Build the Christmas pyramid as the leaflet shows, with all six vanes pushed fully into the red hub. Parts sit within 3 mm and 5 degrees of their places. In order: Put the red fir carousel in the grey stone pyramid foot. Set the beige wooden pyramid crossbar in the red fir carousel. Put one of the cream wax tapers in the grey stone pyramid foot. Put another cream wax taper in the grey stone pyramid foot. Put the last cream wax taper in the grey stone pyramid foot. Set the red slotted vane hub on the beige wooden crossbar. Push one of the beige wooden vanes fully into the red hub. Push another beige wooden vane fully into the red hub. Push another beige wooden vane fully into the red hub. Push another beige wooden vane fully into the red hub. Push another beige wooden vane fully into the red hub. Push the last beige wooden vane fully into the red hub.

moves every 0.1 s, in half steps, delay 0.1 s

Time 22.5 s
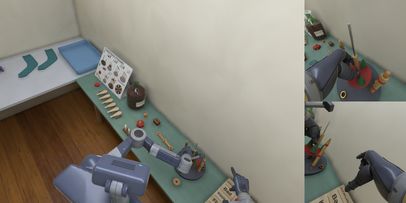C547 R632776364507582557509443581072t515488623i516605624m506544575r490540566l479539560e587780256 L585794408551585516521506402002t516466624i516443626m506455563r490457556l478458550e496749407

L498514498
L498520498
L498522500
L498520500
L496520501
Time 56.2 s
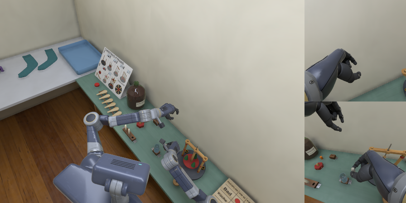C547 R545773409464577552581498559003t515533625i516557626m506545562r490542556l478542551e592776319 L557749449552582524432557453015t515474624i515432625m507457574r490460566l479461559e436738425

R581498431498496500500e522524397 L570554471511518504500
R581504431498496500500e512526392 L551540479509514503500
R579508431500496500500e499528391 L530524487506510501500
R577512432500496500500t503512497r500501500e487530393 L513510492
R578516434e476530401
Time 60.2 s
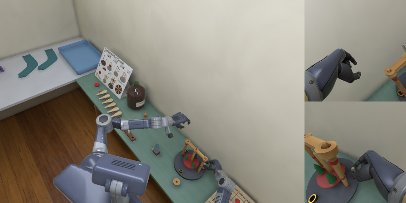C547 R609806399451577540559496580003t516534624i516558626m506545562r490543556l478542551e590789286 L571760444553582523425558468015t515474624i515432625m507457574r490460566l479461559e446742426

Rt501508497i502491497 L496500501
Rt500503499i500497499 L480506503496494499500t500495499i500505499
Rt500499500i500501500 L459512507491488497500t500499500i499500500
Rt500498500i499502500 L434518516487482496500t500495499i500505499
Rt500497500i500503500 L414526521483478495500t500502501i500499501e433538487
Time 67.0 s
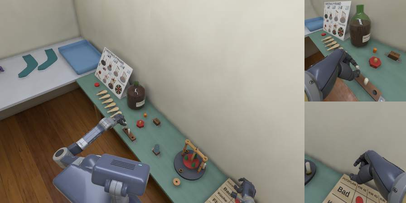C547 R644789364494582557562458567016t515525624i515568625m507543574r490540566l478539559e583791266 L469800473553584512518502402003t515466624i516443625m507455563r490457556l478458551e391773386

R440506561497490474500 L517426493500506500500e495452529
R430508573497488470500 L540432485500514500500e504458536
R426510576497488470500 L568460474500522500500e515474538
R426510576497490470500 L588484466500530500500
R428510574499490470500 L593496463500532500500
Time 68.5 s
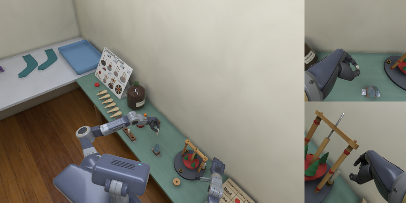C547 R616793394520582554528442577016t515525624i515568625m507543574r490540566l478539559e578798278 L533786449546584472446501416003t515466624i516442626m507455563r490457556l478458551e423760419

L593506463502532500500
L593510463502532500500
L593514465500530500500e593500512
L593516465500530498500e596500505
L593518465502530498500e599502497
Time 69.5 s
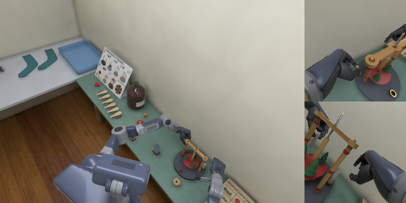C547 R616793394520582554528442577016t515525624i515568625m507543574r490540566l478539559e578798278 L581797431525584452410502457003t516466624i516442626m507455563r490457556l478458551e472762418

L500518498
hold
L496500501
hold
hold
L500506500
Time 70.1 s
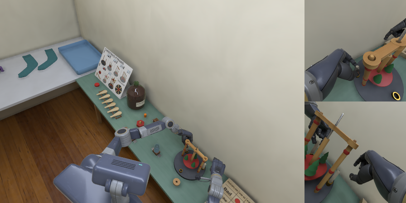C547 R616793394520582554528442577016t515525624i515568625m507543574r490540566l478539559e578798278 L582800430525584451409502458003t516466624i516442626m507455563r490457556l478458551e473763417

L500516502500498498500
L500520500
L498518500
L498516500
L498516498
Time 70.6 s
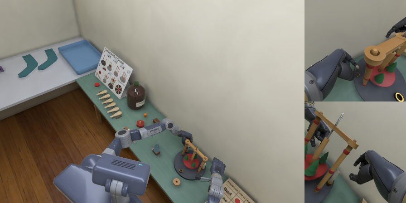C547 R616793394520582554528442577016t515525624i515568625m507543574r490540566l478539559e578798278 L583805431526584451410503457003t516466624i516442626m507455563r490457556l478458551e473766416

L498510498
hold
L498500498
hold
Lt500492498i501507498
Lt500497499i500503499
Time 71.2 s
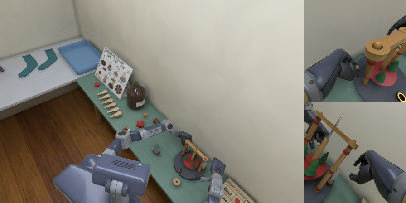C547 R616793394520582554528442577016t515525624i515568625m507543574r490540566l478539559e578798278 L583807431526584452410503457003t516467624i516442626m507455563r490457556l478458551e474767415

Lt500501500i500499500
Lt500502500i500498500
Lt500503500i500497500
Lt500504500i499496500
Lt500506500i499492500m500501505r500502504l500501504
Lt499504500m500501504r500501503l500501503
Li500496500m499501508r500502507l501502506
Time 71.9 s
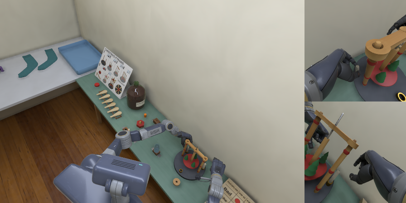C547 R616793394520582554528442577016t515525624i515568625m507543574r490540566l478539559e578798278 L583807431526584452410503457012t516473624i515435626m507456565r490458558l478459553e474767415

Lr500501504l500501503
L496496501m499499504r500500504l500500503
L493482507m500500502r500500502l500500502e501486506
L487468517m500500502r500500502e496478511
L475460521500494500500m500500502
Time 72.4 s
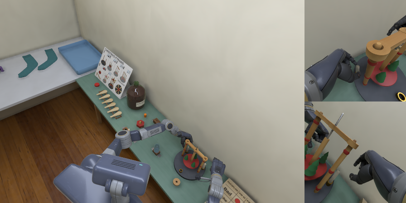C547 R616793394520582554528442577016t515525624i515568625m507543574r490540566l478539559e578798278 L582805432526584452410503457015t515474624i515432626m506457572r490459564l478460558e473764417

L463458521500486500500m500500502r500500502l501500501
L446464518500476500500r500501501
L433472514500468500500r500501501
L429476510500464500500
L428476508498464500500e417484511
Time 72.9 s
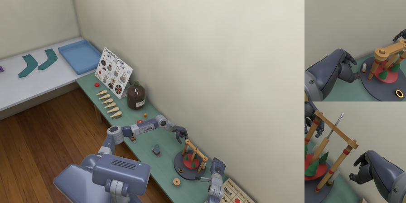C547 R616793394520582554528442577016t515525624i515568625m507543574r490540566l478539559e578798278 L569796438535584458421503439014t515474624i515432626m506457574r490460566l479460559e453763422

L430476508498464500500e422480506
L430480508500464500500e431486500
L430482508500464500500e436492495
L433484510498464500500e442496492
L433486510498464500500
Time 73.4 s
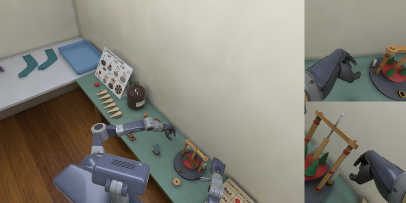C547 R616793394520582554528442577016t515525624i515568625m507543574r490540566l478539559e578798278 L551790441548584473447503416014t515474624i515432626m506457574r490460566l479460559e433760421

L433490510498462500500
L432492508500462500500
L432494508500464500500e461508485
L432498508498464500500e467504485
L433500510498464502500
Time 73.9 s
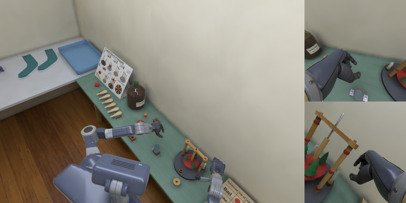C547 R616793394520582554528442577016t515525624i515568625m507543574r490540566l478539559e578798278 L532788445555583491480503402014t515474624i515432626m506457574r490460566l479460559e420762417

L433500510500464502500
L432502508500464500500
L434502507498464500500e477508486
L435502509498464502500e482504489
L435504509500464502500e483508487
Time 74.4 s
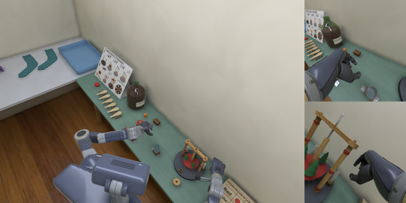C547 R616793394520582554528442577016t515525624i515568625m507543574r490540566l478539559e578798278 L514788448554583510514502401014t515474624i515432626m506457574r490460566l479460559e413765412

L434508507500462500500e483510487
L434510507500462500500
L435510509498464502500
L435512509498464502500
L435514509500464500500e489508486
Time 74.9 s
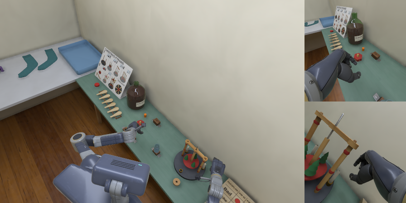C547 R616793394520582554528442577016t515525624i515568625m507543574r490540566l478539559e578799279 L495790452547584528548502412014t515474624i515432626m506457574r490460566l479460559e408769407

L435516509500464500500e487508486
L435516509500464500500e491512485
L437518509500462500500e494514487
L441520510500464502500
L458530517500472502500
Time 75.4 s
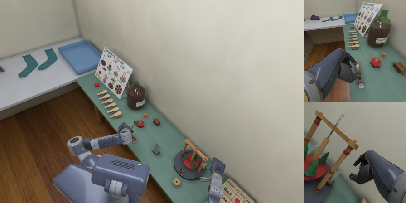C547 R616793394520582554528442577016t515525624i515568625m507543574r490540566l478539559e578798278 L477795455535583542575502434014t515474624i515432626m506457574r490460566l479460559e405773403

L479538522500482500500
L497536519500492500500
L504526513
L505514505e505498505
R500498498 L502504502500500500500
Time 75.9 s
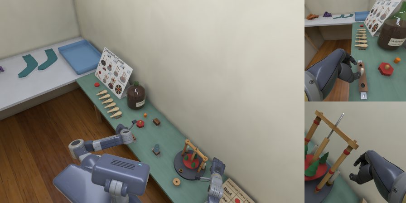C547 R616793394520582554528442577016t515525624i515568625m507543574r490540566l478539559e578798278 L473804460530584546582502443014t515474624i515432626m506457574r490460566l479460559e407776402

hold
hold
L503508504
L508520509
L510524510
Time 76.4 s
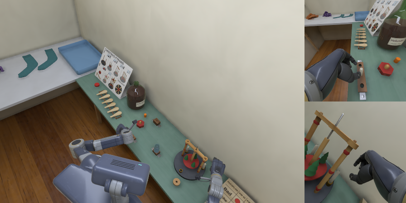C547 R616793394520582554528442577016t515525624i515568625m507543574r490540566l478539559e578798279 L474806461530584546582502443014t515474624i515432626m506457574r490460566l479460559e408776403

L508520509
L505516507
L505512505
L503506504
L500502500
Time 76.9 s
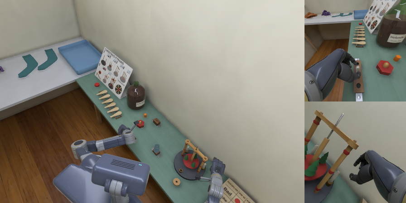C547 R616793394520582554528442577016t515525624i515568625m507543574r490540566l478539559e578798279 L476811464530584546582502443014t515474624i515432626m506457574r490460566l479460559e410778403

hold
hold
Lt500496500i500505500
Lt500495500i500506500
Lt500495500i500506500
Lt500496500i500507500
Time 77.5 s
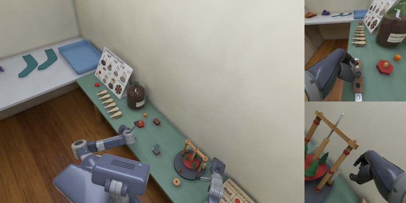C547 R616793394520582554528442577016t515525624i515568625m507543574r490540566l478539559e578798278 L476811464530584546582502443009t515470624i515437626m506457574r490460566l479460559e410778403

Lt500496500i501506500
Lt500496500i501507500
Lt500499500i500503499
Lt501495498i501507497m500500499r500500499
Lt501490497i502510496m500500497r500500497l500500497
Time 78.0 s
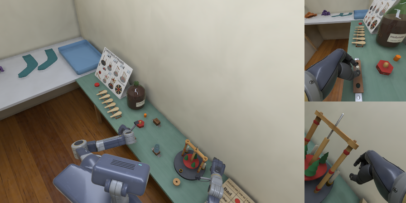C547 R616793394520582554528442577016t515525624i515568625m507543574r490540566l478539559e578798278 L476811464530584546582502443004t515468625i516443626m506457574r490460566l479460559e410778403

Lt501489496
Lt501489497i502510497m500500497r500500497
Li501510497m500500497r500500497l501499498
L500496498m500500497l501499498
L500488498m500500497r500500497l501499498
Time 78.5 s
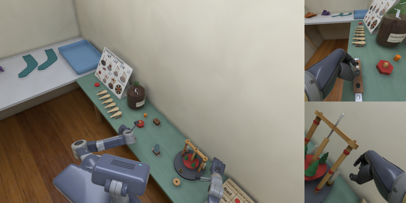C547 R616793394520582554528442577016t515525624i515568625m507543574r490540566l478539559e578798278 L476811464530584546582502443002t515467624i516443626m506457570r490460561l479460555e410778403

L500476498m500500497r500500497l500500498e500486510
L500470498
L500468498m500500497r500499498l500500498
L498470498
L498474500
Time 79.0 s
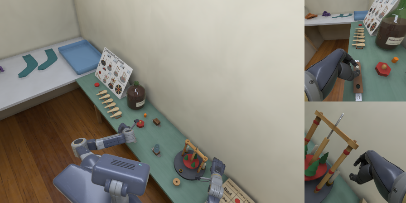C547 R616793394520582554528442577016t515525624i515568625m507543574r490540566l478539559e578798278 L476804464530584546582502443002t515467624i516443626m506456566r490460558l479459552e410775405

L500486498m500499498r500499499l500499499
hold
hold
Lr499499499
R499496496 L502496498
R500482488500494500500 L512486490500504500500
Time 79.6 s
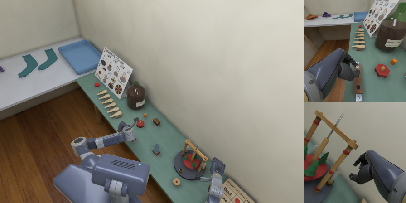C547 R616793394520582554528442577016t515525624i515568625m507543574r490540566l478539559e578798278 L476802464530584546582502443003t515467624i516443626m506455563r490458557l478458551e410774405

R500464476500484500500 L526474477500510500500e511488514
R499446462500474500500 L544458462500516500500e520482523
R498436454500470500500 L557446453500518500500e532480531
R497446462500476500500 L564442448500520500500e541478535
R498464478500484500500 L566444448500522500500e547476534
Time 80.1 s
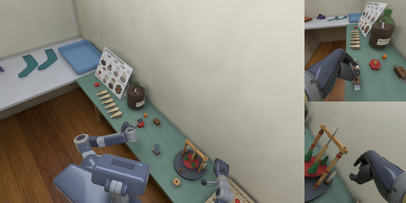C547 R616781386510582557513442581016t515525624i515568625m507543574r490540566l478539559e587788270 L488792455535584542574502433003t515467624i516443626m506455563r490458556l478458551e417770412

R498482490 L566448448500524500500e552480531
R499494496500498502500 L570454445500524500500e558482530
L573464441500526500500e564482527
L575472440500526500500e563476525
L577480440500526500500e562456528
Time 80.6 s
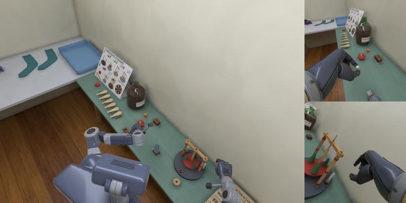C547 R616778384506582557510443581016t515525624i515568625m507543574r490540566l478539559e588786269 L508780440543584533557503418003t515467624i516443626m506455563r490458556l478458551e433764420

L576486438500526500500e560436528
L576494438500528500500e562454518
L578500438500528500500e565482509
L579506439500528500500e569496500
L577512440500526500500e566502496
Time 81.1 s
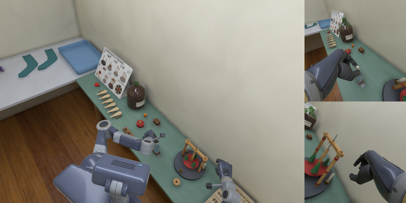C547 R616778384506582557510442581016t515525624i515568625m507543574r490540566l478539559e588786269 L530778422550584521534503406003t515467624i516443626m506455563r490458556l478458551e452754424

L575520440500526498500e563504491
L575526440500526498500e557508490
L573530442500526500500e556510486
L571536443500526500500e554514482
L570542445500524498500e549516481
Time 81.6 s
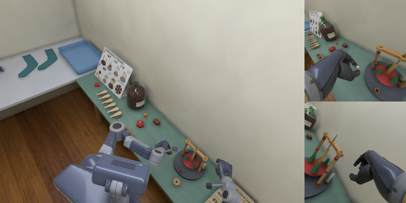C547 R616778384506582557510442581016t515525624i515568625m507543574r490540566l478539559e588786269 L552785406553584508510503401003t515467624i516443626m506455563r490458556l478458551e469756421

L566544448500524498500
L555546456502520500500
L541548466500514500500
L521538480500508498500
L503526493
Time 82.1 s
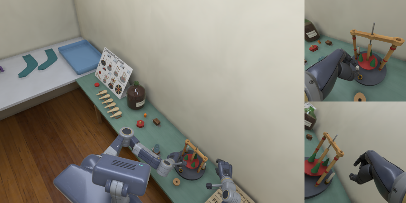C547 R616778384506582557510442581016t515525624i515568625m507543574r490540566l478539559e588786269 L567798393554584499493503400003t515467624i516443626m506455563r490458556l478458551e478762416

L496512501
hold
L498500500
hold
hold
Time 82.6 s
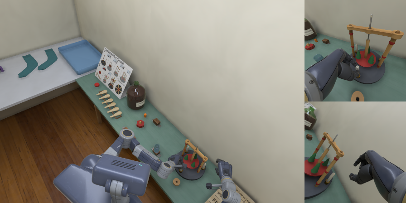C547 R616778384506582557510442581016t515525624i515568625m507543574r490540566l478539559e588786269 L568800393554584499492504400003t515467624i516443626m506455563r490458556l478458551e477763415

hold
L496498501
hold
hold
L498498500
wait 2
L498506502500500498500
L498516502497500496500
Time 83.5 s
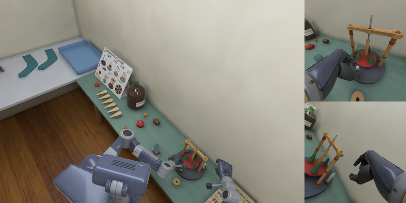C547 R616778384506582557510442581016t515525624i515568625m507543574r490540566l478539559e588786269 L568800394555584499492504400003t515467624i516443626m506455563r490458556l478458551e477764415

L498518502
L498518500
L498518498
L498516498
L498510500
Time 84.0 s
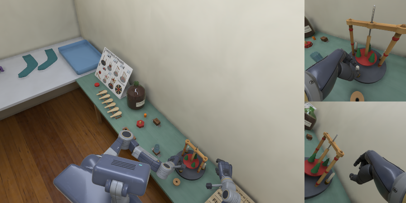C547 R616778384506582557510442581016t515525624i515568625m507543574r490540566l478539559e588786269 L568806394556583498492503400003t515467624i516443626m506455563r490458556l478458551e475767415

hold
hold
hold
Lt501495499i501505499
Lt501500500i500501500
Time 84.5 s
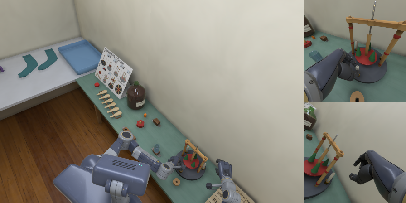C547 R616778384506582557510442581016t515525624i515568625m507543574r490540566l478539559e588786269 L568807394556583498492503400003t515467624i516443626m506455563r490458556l478458551e475767415

Lt500502500i500499500
L498500498t500503500i500497500
Lt500503500i500496500
Lt500507500i499489500m500500502r500501502l500501501
Lt500515500i499483499m500501505r500501504l500502504
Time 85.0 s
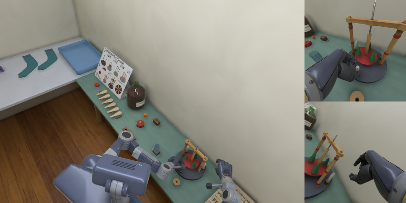C547 R616778384506582557510442581016t515525624i515568625m507543574r490540566l478539559e588786269 L568807394556583498492503400011t515472624i516438626m506455564r490458557l478459551e475767415

Lt499521500i499477499m500501504l500501503
Lt500523500i500477500m500501507r500501506l501501505
Lt500514500m500500506l501501504
Li500493500m500500505r500501505l501501504
Lm500500503r500500502
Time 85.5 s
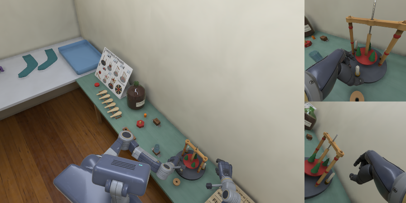C547 R616778384506582557510442581016t515525624i515568625m507543574r490540566l478539559e588786269 L568807394556583498492503400049t515497625i515410626m506457573r490460564l479461558e475767415

L492490499r500500502
L482476501l500500501
L471464507
L462460517500498500500e471482517
L451462535500494500500e455480522
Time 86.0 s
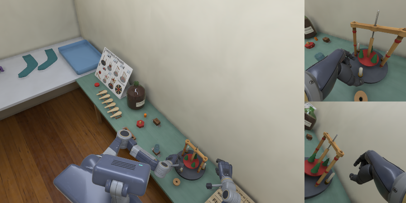C547 R616778384506582557510442581016t515525624i515568625m507543574r490540566l478539559e588786269 L563800396556583498493503400050t515498625i515410626m506457574r490460566l479461560e471765417

L441470557500490498500e435486524
L435474570500488498500e421490522
L432476577500488500500e416488517
L432478577500486500500e415490511
L432482575502486500500e418492504
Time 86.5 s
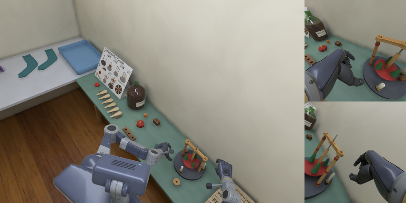C547 R616778384506582557510442581016t515525624i515568625m507543574r490540566l478539559e588786269 L545793415556583504504502400050t515498625i515410626m506457574r490460566l479461560e450761422

L432484575502486498500e414492499
L432488577500486498500e417494492
L432492577500486500500e419496488
L432498577500488500500e424494483
L432500577500486500500e427496480
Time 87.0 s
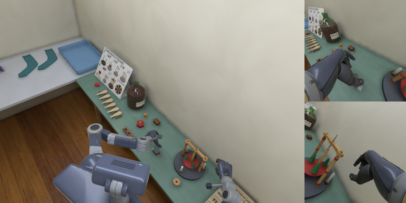C547 R616778384506582557510442581016t515525624i515568625m507543574r490540566l478539559e588786269 L527790437556582511517502401050t515498625i515410626m506457574r490460566l479461560e427760420

L432502577500486498500e435498477
L432506577502486498500e441500474
L432512577502486500500e449502474
L434520575500486500500e457506475
L434528573500488498500e463508474
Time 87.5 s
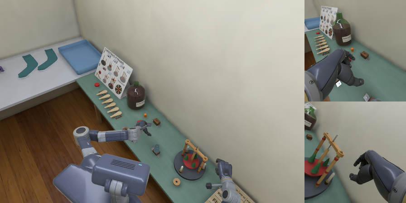C547 R615778384506582557510442581016t515525624i515568625m507543574r490540566l478539559e588786269 L509794459555582519529502404050t515498625i515410626m506457574r490460566l479461560e411760413

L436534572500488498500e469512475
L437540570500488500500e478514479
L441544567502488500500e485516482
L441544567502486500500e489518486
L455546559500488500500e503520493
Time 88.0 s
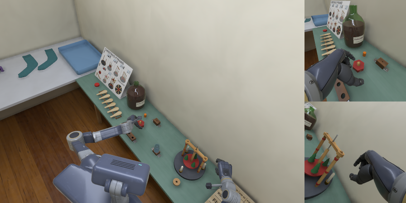C547 R615778384506582557510442581016t515525624i515568625m507543574r490540566l478539559e588786269 L491805479553581525540502408050t515498625i515410626m506457574r490460566l479461560e404764407

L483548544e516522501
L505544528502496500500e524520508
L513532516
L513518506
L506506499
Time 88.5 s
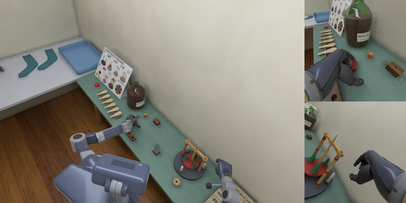C547 R616778385506582557510443581016t515525624i515568625m507543574r490540566l478539559e588786269 L491815487552581527543502410050t515498625i515410626m506457574r490460566l479461560e409768408

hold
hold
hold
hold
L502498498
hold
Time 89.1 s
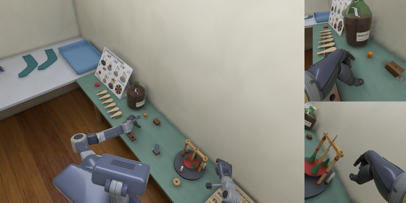C547 R615778384506582557510442581016t515525624i515568625m507543574r490540566l478539559e588786269 L492816486552581527544502410050t515498625i515410626m506457574r490460566l479461560e409769408

hold
hold
L492482499
L480462501
L468440504e471462497
L454428506e464452494
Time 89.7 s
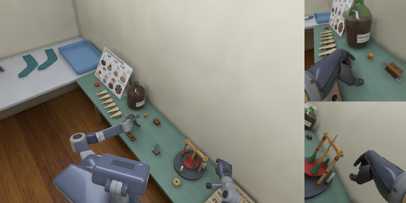C547 R616778384506582557510443581016t515525624i515568625m507543574r490540566l478539559e588786269 L489810487552581527544502410050t515498625i515410626m506457574r490460566l479461560e406764408

L435446509e456464479
L419476512e454476469
L421514514500502498500
L433544514
L466556512
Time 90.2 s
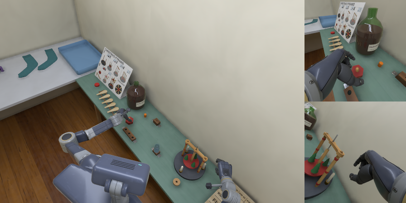C547 R615778384506582557510442581016t515525624i515568625m507543574r490540566l478539559e588786269 L470804490553581527543502410050t515498625i515410626m506457574r490460566l479461560e395761400

L498554513e515526503
L514542510
L513524506
L506510501
hold
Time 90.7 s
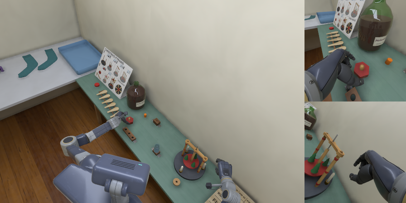C547 R616778385506582557510443581016t515525624i515568625m507543574r490540566l478539559e588786269 L470816493553581527543502410050t515498625i515410626m506457574r490460566l479461560e398766400

hold
hold
L507508503
L513518506
L513522506
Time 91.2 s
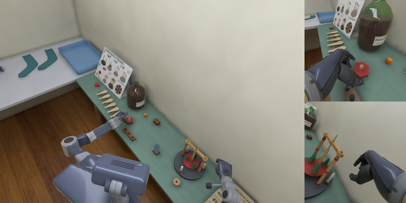C547 R615778384506582557510442581016t515525624i515568625m507543574r490540566l478539559e588786269 L471817494553581527543502410050t515498625i515410626m506457574r490460566l479461560e400768401

L511518506
L511516504
L509512503
L506506501
hold
